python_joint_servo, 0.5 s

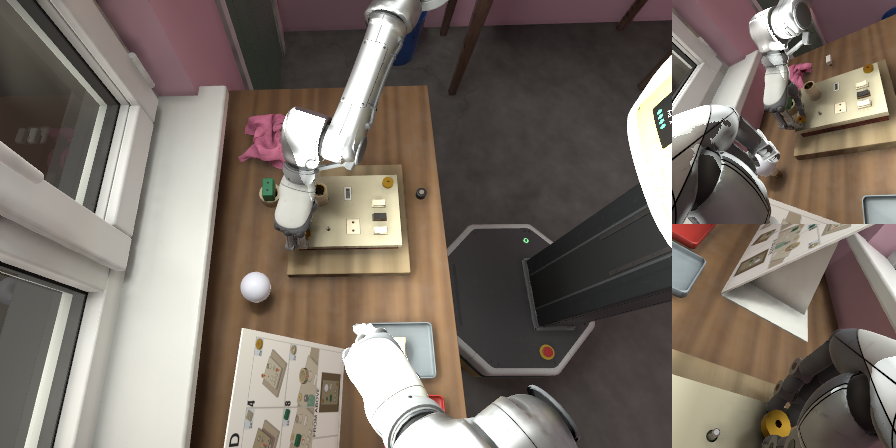R joints 66 35 -83 88 76 -36 -5, 666 -9 85, 1 -2 -100, 32 95 -1, 16, tips 16 35 134, 26 68 136, 7 67 135, -11 45 61. L joints 28 66 -18 130 83 -74 -4, 531 268 288, 0 0 -100, -51 86 1, 73, tips 9 10 133, 16 -111 135, 7 -47 80, -11 -43 71. Torso joints 801. Base. Camera 578 290 871, 2 -37 -93, -100 0 -3
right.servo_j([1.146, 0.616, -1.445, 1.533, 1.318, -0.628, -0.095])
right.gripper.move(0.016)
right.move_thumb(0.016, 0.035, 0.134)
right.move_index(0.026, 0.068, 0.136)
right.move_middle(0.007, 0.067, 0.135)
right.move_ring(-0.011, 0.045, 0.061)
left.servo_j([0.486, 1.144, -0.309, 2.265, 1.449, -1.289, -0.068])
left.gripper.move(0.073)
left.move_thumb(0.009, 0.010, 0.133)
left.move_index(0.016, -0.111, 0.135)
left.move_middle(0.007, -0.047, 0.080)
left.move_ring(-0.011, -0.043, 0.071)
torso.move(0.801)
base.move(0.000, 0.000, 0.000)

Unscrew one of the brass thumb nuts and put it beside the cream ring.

right.servo_j([1.188, 0.484, -1.277, 1.202, 1.893, -1.022, -1.116])
right.gripper.move(0.002)
right.move_thumb(0.017, 0.050, 0.129)
right.move_index(0.024, 0.057, 0.133)
right.move_middle(0.007, 0.060, 0.132)
right.move_ring(-0.011, 0.047, 0.060)
left.servo_j([0.486, 1.145, -0.309, 2.269, 1.448, -1.290, -0.064])
left.move_thumb(0.008, 0.010, 0.133)
left.move_index(0.016, -0.112, 0.135)
left.move_middle(0.007, -0.047, 0.081)
